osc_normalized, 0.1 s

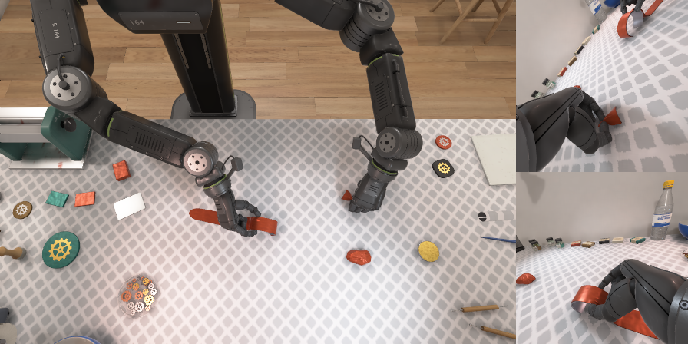R 600 235 46, 14 73 -67, 98 -20 0, 18, tips 13 17 104, 13 60 105, 5 36 57, -8 34 51, -18 33 47. L 533 495 -2, 0 0 -100, -91 41 0, 0, tips 14 -30 91, 16 -44 92, 6 -36 62, -8 -34 56, -18 -32 50. Camera 717 251 698, -36 -1 -93, -1 100 -1

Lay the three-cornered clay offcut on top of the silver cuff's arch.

[0.000, 0.000, 0.000, 0.000, 0.000, 0.000, 0.92, 0.000, 0.000, 0.000, 0.000, 0.000, 0.000, 0.000, 0.000, 0.000, 0.000, 0.000, 0.000, 0.000, 0.000, 0.000, 0.003, 0.000, 0.008, 0.000, 0.000, 0.000, 1.00, 0.000, 0.000, 0.000, 0.000, 0.000, 0.000, 0.000, 0.000, 0.000, 0.000, 0.000, 0.000, 0.000, 0.000, 0.000]
